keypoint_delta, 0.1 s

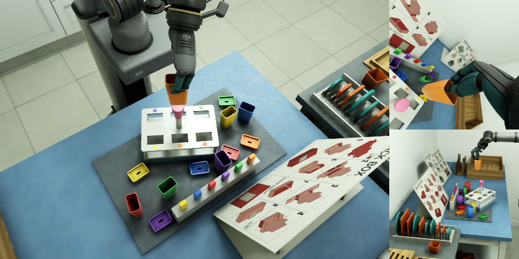R -27 440 357, -26 97 -2, 8 0 -100, 0, tips 13 34 104, 18 45 105, 4 45 105. Base. Camera 785, 1 87 50, 100 -2 0

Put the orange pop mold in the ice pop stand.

R500566501t500512495i500492497m500494497 B500500500
